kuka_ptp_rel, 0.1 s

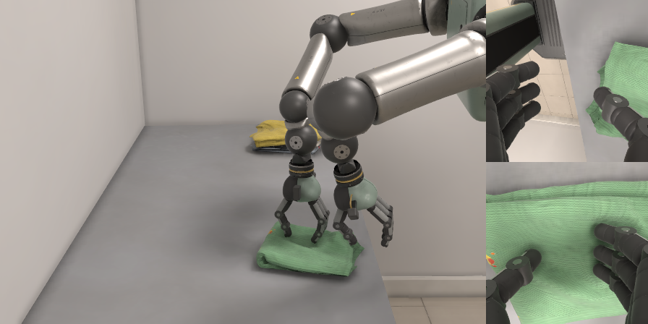R joints 79 19 -114 94 -60 -10 -7, 461 -57 40, -1 7 -100, -98 17 3, 52, tips 0 -36 145, 23 35 147, 0 35 147, -23 35 147. L joints 77 34 -106 119 -68 -3 -16, 309 88 104, -29 -15 -95, 95 -17 -26, 54, tips 0 37 145, 23 -35 147, 0 -35 147, -23 -35 147. Torso joints 840. Base. Camera 385 1463 763, 13 -93 -33, -99 -13 -3

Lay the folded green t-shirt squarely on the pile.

R: PTP_REL {A1 0.63, A2 0.05, A3 0.31, A4 0.36, A5 -0.78, A6 0.56, A7 0.18}
R: GRIP(33.3)
R: SET_thumb({thumb_x 0.0, thumb_y 2.6, thumb_z -0.6})
R: SET_index({index_x 0.0, index_y -2.2, index_z -0.5})
R: SET_middle({middle_x 0.0, middle_y -2.3, middle_z -0.5})
R: SET_ring({ring_x 0.0, ring_y -1.9, ring_z -0.5})
L: PTP_REL {A1 0.64, A2 -0.83, A3 0.42, A4 -1.92, A5 -0.54, A6 0.86, A7 -0.83}
L: GRIP(48.3)
L: SET_thumb({thumb_x 0.0, thumb_y -2.8, thumb_z -0.5})
L: SET_index({index_x 0.0, index_y 1.3, index_z 0.0})
L: SET_middle({middle_x 0.0, middle_y 1.3, middle_z 0.0})
L: SET_ring({ring_x 0.0, ring_y 1.4, ring_z -0.5})
